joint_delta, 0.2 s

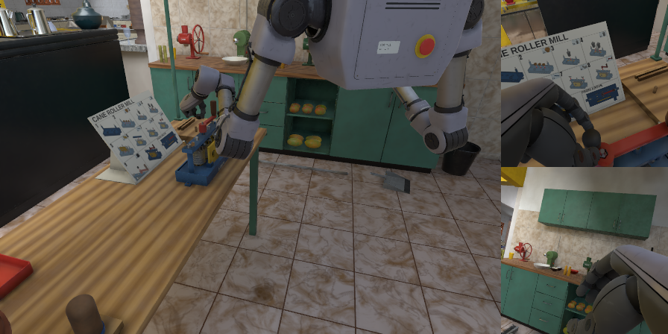R joints -8 14 135 0 -46 40, 501 -294 396, 70 26 -67, 71 -36 61, 29, tips 15 24 125, 22 69 125, 5 69 125, -13 69 121, -33 70 110. L joints 5 18 108 -2 -77 72, 523 395 236, 34 -27 -90, -52 -85 6, 9, tips 15 -30 124, 22 -63 125, 5 -45 63, -12 -43 56, -28 -40 51. Torso joints 563. Base. Camera -669 470 645, 85 -21 -48, -24 -97 1

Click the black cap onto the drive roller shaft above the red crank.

R500500500500500500499t500500500i500500500m500500500r500499500l500500500 L502489495491504497491t502492498i500507498m500500500r500500500l500500500
